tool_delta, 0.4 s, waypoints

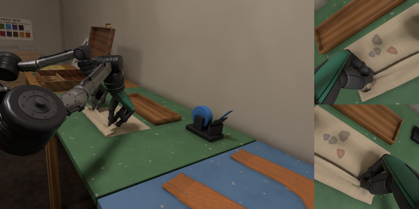R -129 315 717, -36 93 -8, 77 34 53, 0, tips 15 39 125, 24 47 125, 5 48 126, -10 43 56, -22 42 51. L -232 312 870, -19 93 -31, -77 -34 -54, 0, tips 17 -41 125, 25 -51 126, 7 -46 125, -10 -43 56, -22 -42 51. Base. Camera 1120, 3 31 95, 100 -8 0

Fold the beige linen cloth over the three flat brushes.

R501503496500500500531t500483499i501523501m501523499r500498506l501497507 L500496496500500500530t498519500i500481500m500477500r500502506l501502505 B500500500
